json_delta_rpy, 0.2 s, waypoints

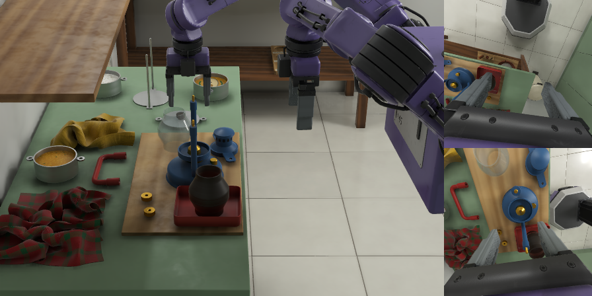R 555 -311 223, 0 1 -100, -100 2 0, 72. L 343 -18 332, 0 0 -100, 0 100 0, 94. Base. Camera 569 1257 972, -5 -87 -49, -100 6 0

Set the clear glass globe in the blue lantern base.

{"right": {"position": {"x": 17.0, "y": -71.9, "z": 4.8}, "rotation": {"roll": -0.3, "pitch": -0.3, "yaw": 0.0}}, "left": {"position": {"x": -0.1, "y": 0.0, "z": 0.0}}, "base": {"forward": -0.3, "left": 0.0, "turn_left": 0.0}}
